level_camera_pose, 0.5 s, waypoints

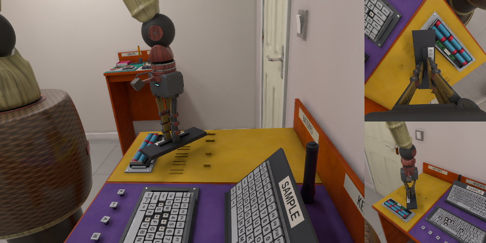R -59 319 675, 1 100 -1, -59 1 81, 11. Camera 394, -4 39 92, 99 11 0
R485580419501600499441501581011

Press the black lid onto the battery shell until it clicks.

R470580428501600500403500525000
